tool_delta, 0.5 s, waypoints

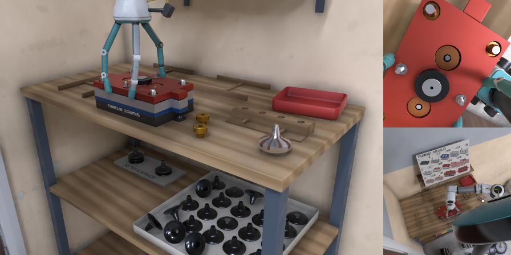R -136 245 826, -3 100 -4, -64 -5 -77, 125, tips 0 -91 198, 35 44 203, -41 44 206. Base. Camera 311, -1 39 92, 100 2 0

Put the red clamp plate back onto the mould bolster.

R500501502500500499499t500499500i501500500m499500500 B500500500
